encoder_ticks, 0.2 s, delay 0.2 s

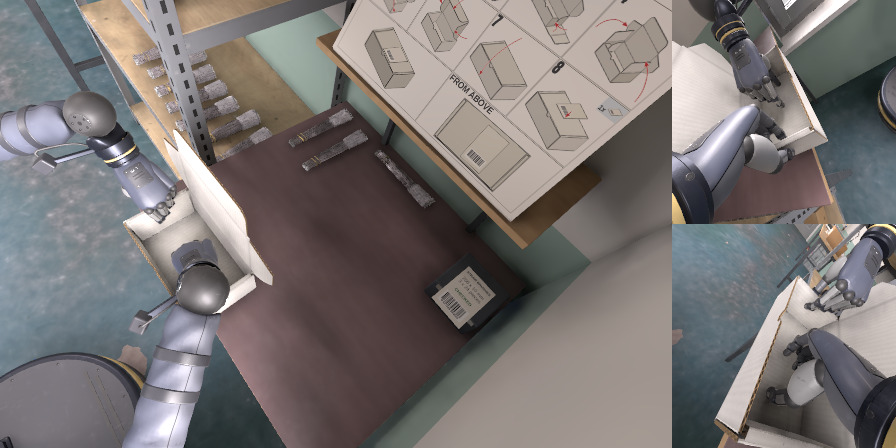R joints 57 19 -56 74 77 -70 -50, 586 -17 797, 10 0 -100, 3 100 0, 38, tips 18 11 124, 15 85 125, 6 43 74, -10 40 66, -21 39 59. L joints 52 28 -40 80 75 -86 -47, 578 136 836, 0 7 -100, -16 99 6, 0, tips 17 -36 123, 17 -56 122, 7 -45 63, -10 -43 56, -22 -42 51. Torso joints 619. Base. Camera 582 -326 1528, 37 30 -88, 79 -61 13
2694,2264,1408,2885,2930,1253,1477,38,18,11,124,15,85,125,6,43,74,-10,40,66,-21,39,59,2640,2364,1593,2963,2898,1069,1513,0,17,-36,123,17,-56,122,7,-45,63,-10,-43,56,-22,-42,51,619,0,0,2048

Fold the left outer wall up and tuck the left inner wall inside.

2690,2257,1397,2866,2924,1251,1468,35,18,12,124,17,81,126,6,43,74,-10,40,66,-21,39,59,2660,2352,1561,2957,2859,1049,1539,0,25,-71,104,21,-35,112,7,-45,63,-10,-44,56,-22,-42,50,617,0,0,2048
